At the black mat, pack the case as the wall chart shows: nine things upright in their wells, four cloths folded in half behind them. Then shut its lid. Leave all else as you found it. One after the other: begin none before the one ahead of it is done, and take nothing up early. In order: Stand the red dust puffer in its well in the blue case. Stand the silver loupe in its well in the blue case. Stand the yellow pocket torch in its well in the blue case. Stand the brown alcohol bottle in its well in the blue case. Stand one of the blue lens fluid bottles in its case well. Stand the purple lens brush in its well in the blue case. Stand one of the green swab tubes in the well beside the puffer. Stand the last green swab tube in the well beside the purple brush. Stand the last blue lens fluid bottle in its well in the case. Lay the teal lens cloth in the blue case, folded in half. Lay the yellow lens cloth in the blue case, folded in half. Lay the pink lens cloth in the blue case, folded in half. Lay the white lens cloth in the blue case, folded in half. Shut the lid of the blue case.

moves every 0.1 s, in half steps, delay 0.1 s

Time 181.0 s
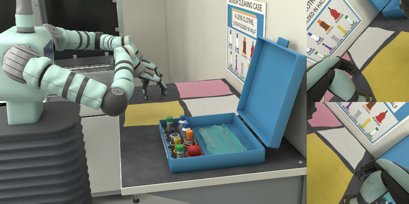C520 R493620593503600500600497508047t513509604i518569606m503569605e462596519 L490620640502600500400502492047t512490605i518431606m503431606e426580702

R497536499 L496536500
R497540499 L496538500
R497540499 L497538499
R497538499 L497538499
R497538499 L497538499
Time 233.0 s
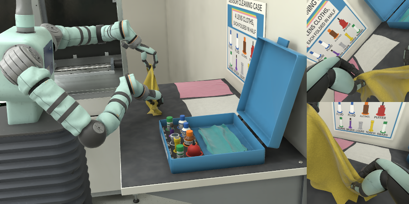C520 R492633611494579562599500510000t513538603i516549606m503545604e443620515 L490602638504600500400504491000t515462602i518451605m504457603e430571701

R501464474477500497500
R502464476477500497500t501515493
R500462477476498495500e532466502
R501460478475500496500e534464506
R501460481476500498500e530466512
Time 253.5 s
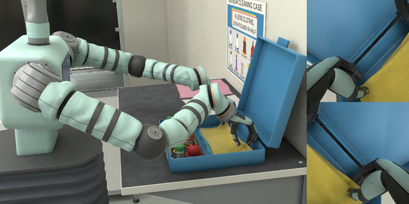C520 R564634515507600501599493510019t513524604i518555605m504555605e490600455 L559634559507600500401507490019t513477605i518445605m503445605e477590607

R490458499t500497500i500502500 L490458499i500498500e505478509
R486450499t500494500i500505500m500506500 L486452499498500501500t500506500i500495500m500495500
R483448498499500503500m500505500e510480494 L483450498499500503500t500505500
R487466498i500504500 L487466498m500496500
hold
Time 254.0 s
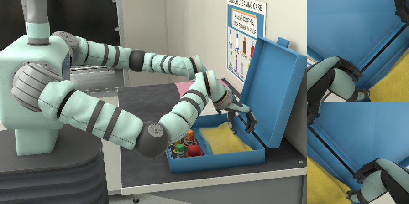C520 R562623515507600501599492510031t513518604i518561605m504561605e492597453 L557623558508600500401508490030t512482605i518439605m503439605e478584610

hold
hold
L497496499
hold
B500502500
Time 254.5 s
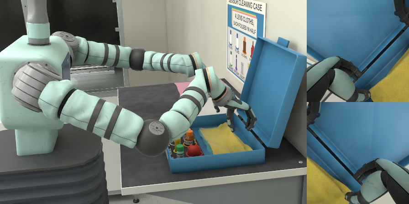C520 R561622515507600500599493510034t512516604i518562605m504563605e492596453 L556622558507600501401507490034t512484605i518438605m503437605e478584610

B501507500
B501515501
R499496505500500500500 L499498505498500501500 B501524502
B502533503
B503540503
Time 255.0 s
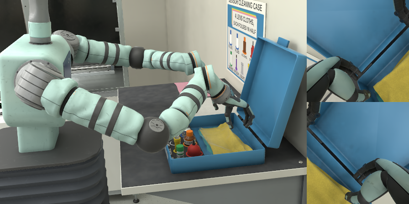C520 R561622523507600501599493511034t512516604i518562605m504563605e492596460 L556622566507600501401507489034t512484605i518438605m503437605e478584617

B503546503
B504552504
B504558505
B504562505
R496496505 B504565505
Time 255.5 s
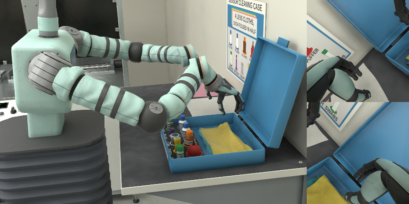C520 R560622554507600501599493512034t512516604i518562605m504563605e492596488 L554622597507600501401507488034t512484605i518438605m503437605e475584645

B504567505
B505569505
B505569505
B504568505
B504567505
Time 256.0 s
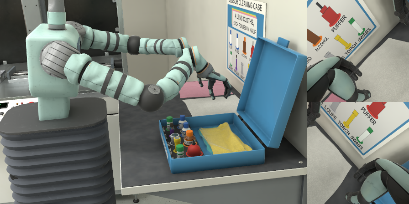C520 R557622595507600501599493514034t512516604i518562605m504563605e491596527 L551622638507600500401507486034t512484605i518438605m503437605e471584683

B505565505
B504560505
B503555504
B503549503
B503543503
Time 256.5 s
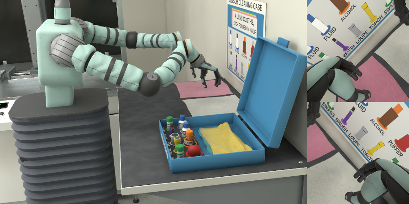C520 R554622632507600501598493516034t512516604i518562605m504563605e489596563 L547622675507600500401507484034t512484605i518438605m503437605e466584719

B503537503
B502529502
B501521502
B501512501
B501505500
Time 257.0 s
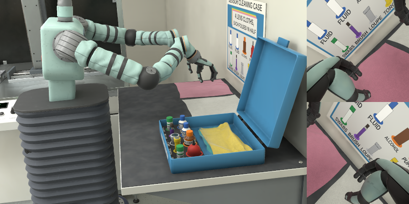C520 R552622650507600501598493517034t512516604i518562605m504563605e487596582 L545622693507600500402507483034t512484605i518438605m503437605e464584738

hold
hold
hold
hold
R498498504 L498498504
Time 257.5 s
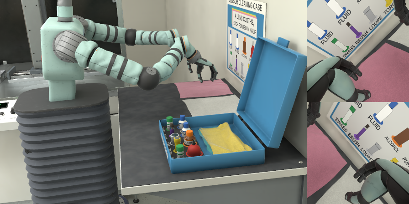C520 R553622650507600501598493517034t512516604i518562605m504563605e487596584 L545622693507600501402507483034t512484605i518438605m503437605e463584740

R498500504t500499500i500501500m500501500 L499500505t500501500i500499500m500499500
R499500505500502500500 L500502507500502500500
R500502507t500498500i500502500m500502500 L501502509t500502500i500498500m500498500
R498506513500502500500 L504504514500502500500i500498500
R498510517500504500500t500498500i500502500m500502500 L505508520t500502500i500498500m500498500
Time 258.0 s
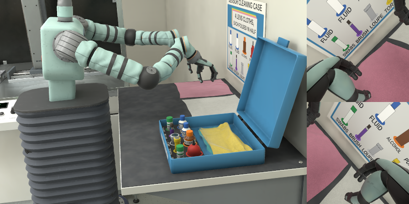C520 R553623652507600501599493516037t512515604i518564606m504564605e488596585 L545623695507600500401507485036t512485605i518436605m503436605e463584741

R499512522501504502500t500497500i500503500m500502500 L505512525500504500500t500503500i500498500m500498500
R500514523499504503500i500502500m500502500 L505512529501504502500i500498500
R501514525498504501500t500497500i500503500m500503500 L506512531499504503500t501503500i500497500m500497500
R501512525500504500500m500502500 L505514529498504501500m500498500
R501514525500504500500t500496500i500504500m500504500 L507514528500504500500t500503500i500497500m500497500
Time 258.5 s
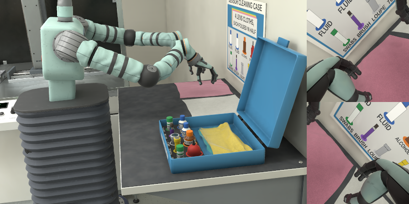C520 R553627658505600500599495512043t512512604i518567606m503567605e488597592 L548627702505600500401505488043t512488605i518433605m503433605e461585743

R501514525500504500500t501498500i500502500m500502500 L507514528501504502500t500502500
R500514523500504500500t501496500i500504500m500504500 L507512528501504502500t500504500i500496500m500496500
R500516523501504502500t500498500i500502500m500502500 L505512529500504500500t500502500i500498500m500498500
R500518521501506502500t500496500i500504500m500504500 L504516528500504500500t500504500i500496500m500496500
R500520516 L505520525500504500500i500498500m500498500
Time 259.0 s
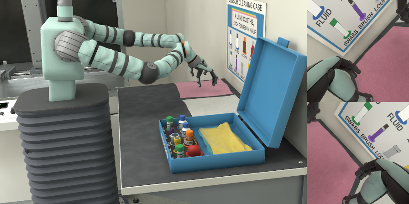C520 R554633665503600500600497508051t513508605i518571606m503571605e487596600 L550632711504600500400504492050t513492605i518429605m503429605e460586745

R498522513 L504524519t500503500i500497500m500497500
R498524508 L503526512500502500500
R498522504 L501524506
R499518498 L498522501
R498516497 L497518499
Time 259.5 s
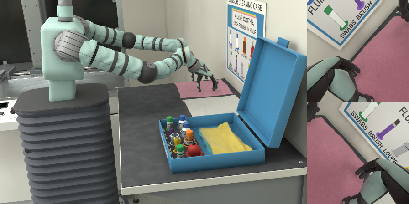C520 R555640668503600500600497506056t513505605i518574606m503574605e485596605 L552640715504600500400504494056t513495605i518426605m503426605e459589744

R496512498 L496512498
R496506498 L496508498
R497502499 L499504498
hold
hold
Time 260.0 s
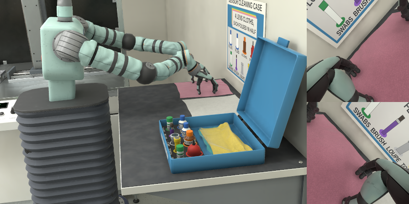C520 R554643668503600500600497507056t512505604i518574606m503574605e485597606 L552643715504600500400504494056t512495605i518426605m503426605e459590743

R499498498500502500500t500499500
Lt501500500
hold
Rt500501500i500498500m500498500 Lt501498500i500502500m500502500
R499498498t501505500 L500500500t501495500i500504500
R502498499t500502500i500499500 Lt500498500i500502500
R504498500t500503500i500499500 L502500499t500496500i500502500
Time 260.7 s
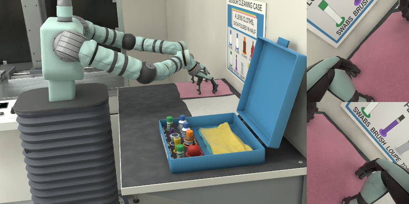C520 R555643668503600500600497506054t512506604i518572606m503572605e485597606 L552643715503600500400503494055t513496604i518428605m503427605e459590743

R504498500t501510500i500494500m500497500 L504500500t500489500i500506500m500503500
R503498498501500497500t500505500i500496500m500495500 L504500500t500494500i500504500m500505500
R503498498t500505500i500495500m500495500 L504500500501500497500t500496500i500501500m500501500
R504500500t500501500i500499500m500499500 L504500500t501489500i500505500m500503500
R504500500t500507499i500496499m500499499 L504500500t500499500m500505500
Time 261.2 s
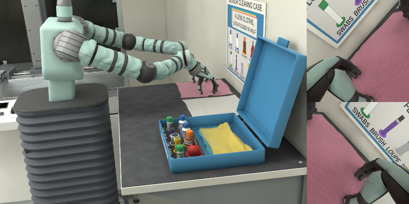C520 R556643668504600500600496506046t512509605i518567606m503568605e485597607 L553643715504600500400504494051t512495604i518432605m503431605e460590742

R505500497t500502500i500498500m500497500 L506500499i500504500
R505500497t500505500i500495500m500495500 L506502499i500504500m500505500
R504498500499500498500t500505500i500496500 L504500500t500496500i500501500m500501500
R504500500i500495500m500495500 L503500501t501489500i500504499m500501499
R504500500i500496500m500495500 L504500500501500497500t500493500i500503500m500505500
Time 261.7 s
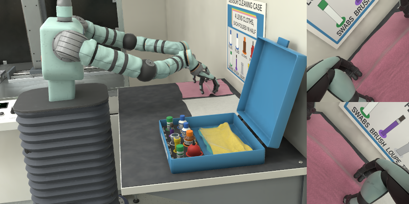C520 R557643669504600500600496506040t512510604i518562605m503563605e485595608 L554643715504600500400504494047t512497604i518438605m503436605e461590740

R503500498i500498500m500499500 L504500500m500502500
R504500500t501514498i500493498m500497499 L505502501t501488499i500506499m500504499
R504500500t502523496i499488497m500494498 L506502499t500498500i500503500m500503500
Rt502523495i499487497m500493498 Lt500492501m500502500
Rt501517495i499489497m500493498 Lt501483499i500506499m500504499
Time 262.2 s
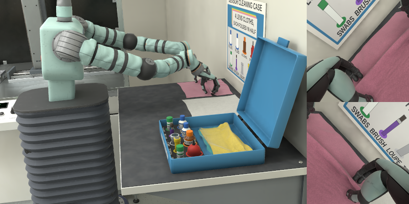C520 R559643669504600500600496506016t513526603i517552603m504557604e485594610 L556643715504600500400504494039t512495604i518444605m503441605e461590739

R499496498t501510497i500492498m500493499 Lt502474497i499512497m500506498
Rt500503500i500496500 L498502501t502473496i499511496m500506498
Rt500500501i500498500m500497501 Lt502477496i499510497m501507499
Rt499498501i500499500 Lt501486496i500508498m501508499
Rt499497502i500499501 Lt500492498
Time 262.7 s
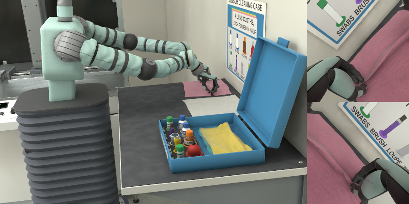C520 R559643669505600500600495506001t514534601i517546603m504549603e485594610 L556643716505600500400505494004t514469601i517457601m504449603e461590739

Rt499497502i500500501 Lt500496499i500505500m500505500
Rt500496502m500500501 L496496498t500498500i500504500m500504501
Rt500498501m500499501 Lt500500501i500503500
Rt500498501i500500501 Lt500500501
Lt500501501i500502501
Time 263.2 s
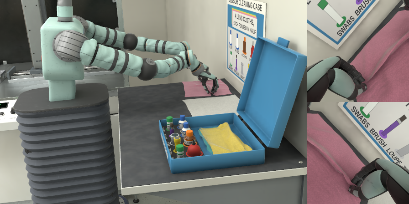C520 R559643669505600500600495506005t513530603i517546604m504549605e485594609 L556643716505600500400505494001t514470603i517458603m504455604e461590740

Lt499502501i500501501m499502501
Rm500499500 Lt499503501
hold
Lm500502500
hold
Li500499501m500501500
Rt500498501i501501501 Li500497501m500499500
Rt500503501i501496501m500496501 Lt500497501i500503500m500505500
hold
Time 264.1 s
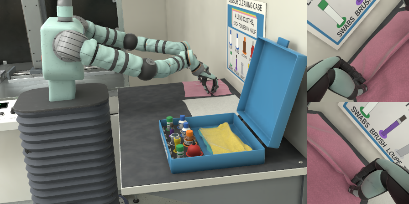C520 R559643669505600500600495506004t513530604i517546605m504547605e485594610 L556643715505600500400505494002t513472604i517458605m503456605e461590739

Rt500504500i500494499m500495500 L497498499t500497501m500503500
R497494499t500506500i500494498m500494499 L497496499t500494500m501499499
R497490499m500494499 L497492499t500493499
R497486499t500507500 L496486498t500493499
R497482499t501509497i499495498 L497480495t500492499
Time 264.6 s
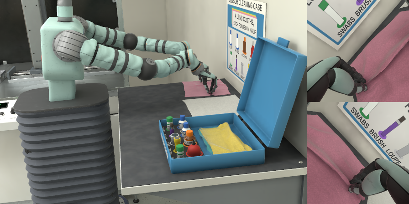C520 R559642669505600500600495506000t513531606i519542605m503541606e485594609 L556642716505600500400505494000t513469605i518459605m504458605e461590740

R496478500t502518493i498490496m501494497 L497478495t501492498i499504499m500502500
R496478500t503525488i497485493m501491495 L496480498t502484494i499510496m500505498
R497482499t503526488i497484493 L496482498t503476489i498516492m500508496
R497484499m500491495 L499484498i498516492m500508496
R496488498 L499486498t503476489
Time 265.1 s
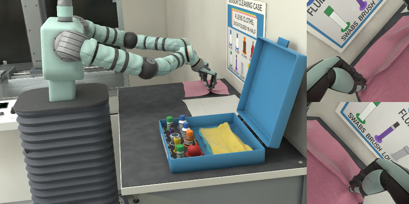C520 R559638669505600500600495506000t512533605i518540605m505541606e486593609 L556638715505600500400505494000t512467605i518459605m504458605e461588741

R498492497
Ri498486493 Li498514493
hold
R496496498
hold
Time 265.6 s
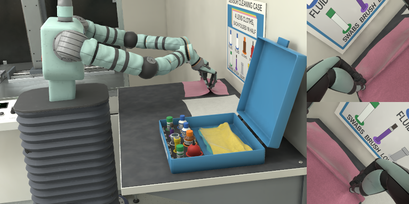C520 R559636670505600500600495506000t511532605i518539604m505541606e486593609 L556637715505600500400505494000t511466605i518460605m502459605e461587741

hold
L496494498
hold
hold
hold
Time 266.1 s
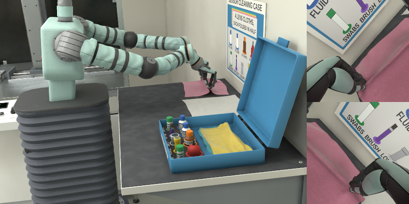C520 R559636670505600500600495506000t511533605i518539604m505541606e486593609 L556636715505600500400505494000t510466605i517460605m502459605e461587741

Rt504520492i498492496m499495496
Rt502506497i499503500m499504499
Rt502495499i500513501m499511500
Rt503493500i501515502m500510500
Rt503492500i501512500m500509500
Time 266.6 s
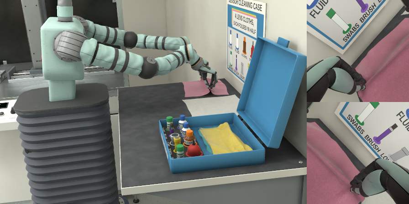C520 R559636670505600500600495506000t510533604i517543605m504545605e486593609 L556636715505600500400505494000t510466605i517460605m502459605e461587741

Rt501495500i500505500m500503500
Rt500498500
Rt500498500i500501500m500502500
R491502496t500493500i500506500m500507500
R483506494t500498500i500501500m500502500
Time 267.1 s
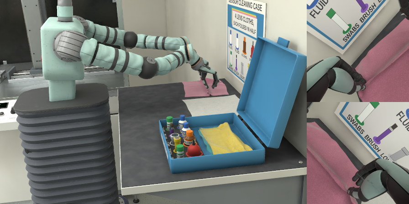C520 R559636669505600500600495506015t513526604i518554605m504553605e486593609 L556636715505600500400505494000t510466605i517460605m502459605e461587741

R480510493t500494500i500506500m500506500e499510487
R480512493t500491500i500509500m500509500
R488514495501498502500i500509500m500509500
R495514496
R496510498
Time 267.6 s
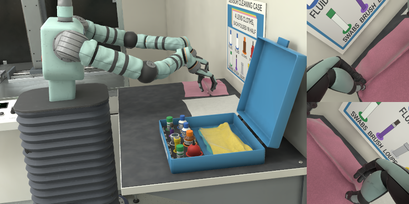C520 R555640669505600500600495506035t513516604i518564605m504564605e486596606 L556636715505600500400505494000t510466605i517460605m502459605e461587741

R496506498
R497504499
R497502499
hold
hold
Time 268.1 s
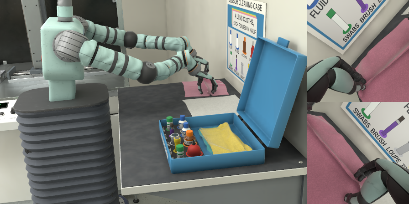C520 R555643668504600500600496507040t512513604i518566605m504566605e485597606 L556636715505600500400505494000t510466605i517460605m502459605e461587741

Rt500501500i500499500m500499500
R501500497t501504500i500498500m500498500
R502500499t501511499i500493499m500496499
R502500499501502497500t502520496i500488498m500494498
R503500498t502524494i500487497m500493498
R503498498t502519494i500489497m500493498
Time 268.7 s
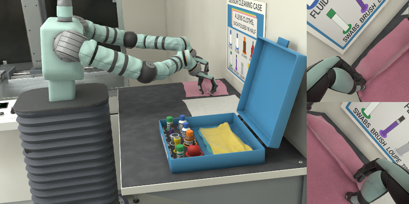C520 R555643669504600500600495506028t513520604i518559605m504562605e485597606 L556636715505600500400505494000t510466605i517460605m502459605e461587741

R502496499t501512497i500492498m500493499
R502496499501500497500i500494499m500494500
R502496499m500495500
R502496499t500505499i499494499m500496500
R503496498t500506498i499493498m500496499
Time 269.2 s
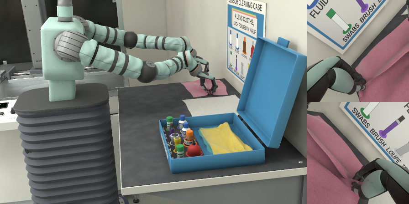C520 R557643669506600501600494506001t514538600i518549603m504552603e485596607 L556636715505600500400505494000t510466605i517460605m502459605e461587741

hold
R501498497499500498500t500507498i500492498m500496500
R502498496t501508497i500491497
R503498498t501509497i500490497
R503498498502500499500t501510496i499489496m500496499
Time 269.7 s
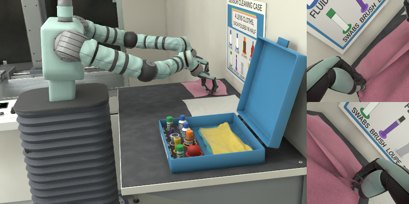C520 R558643669507600500600493506000t514538601i517549604m504548604e485595608 L556636715505600500400505494000t510466605i517460605m502459605e461587741

R503498498
R503500498t501511495i499488496m500496498
R503500498499500498500t501512495m500496498
hold
Ri500488495m500496498
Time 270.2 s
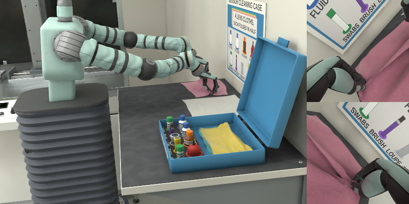C520 R560643669507600501600493506000t514537601i517548605m503547604e485594609 L556636715505600500400505494000t510466605i517460605m502459605e461587741

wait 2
Rm501496499
Lt505479491i499512494m502505497
L499498498t504490496i500502498m501499499
Rt501513494m500496498 Lt503503499i501489501m501492500
Lt502508500i501488501m500490501
Lt503509500i500488500m500491500
